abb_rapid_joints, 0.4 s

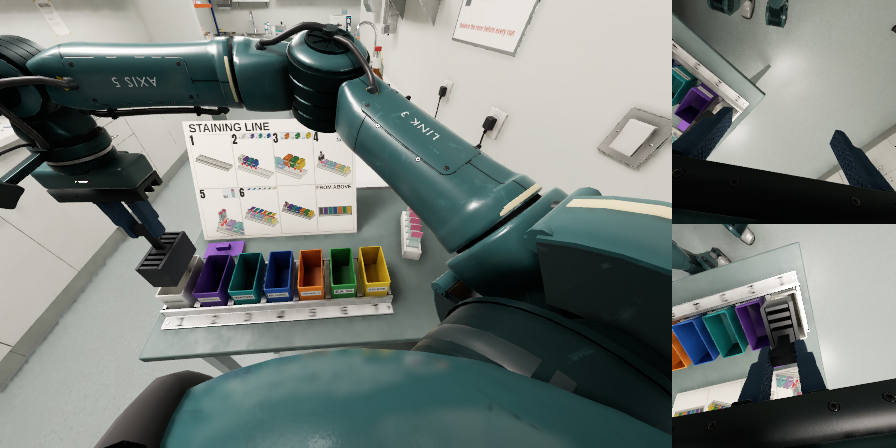R joints 107 -1 -96 67 -72 91 -80, 479 66 208, 0 1 -100, 54 84 1, 25. L joints -24 130 47 119 129 -86 52, 345 233 282, 0 0 -100, 0 100 0, 110. Torso joints 447. Base. Head -34 45. Camera 97 -46 468, 59 -40 -70, -57 -82 0
T_ROB_R: MoveAbsJ [107.3,-0.7,-95.6,67.2,-71.6,91.0,-80.1], vmax, fine, tool0;
T_ROB_R: g_MoveTo 25.0;
T_ROB_L: MoveAbsJ [-23.8,129.6,47.2,118.9,129.0,-86.1,51.7], vmax, fine, tool0;
T_ROB_L: g_MoveTo 110.0;
Set_torso [447.3];
Set_base [0.0,0.0,0.0];
Set_head [-34.4,44.6];

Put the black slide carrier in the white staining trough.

T_ROB_R: MoveAbsJ [105.9,-2.9,-96.1,65.0,-72.8,89.9,-82.6], vmax, fine, tool0;
T_ROB_R: g_MoveTo 17.3;
T_ROB_L: MoveAbsJ [-23.7,129.5,47.2,118.9,129.0,-86.1,51.7], vmax, fine, tool0;
Set_base [-0.2,0.2,0.0];
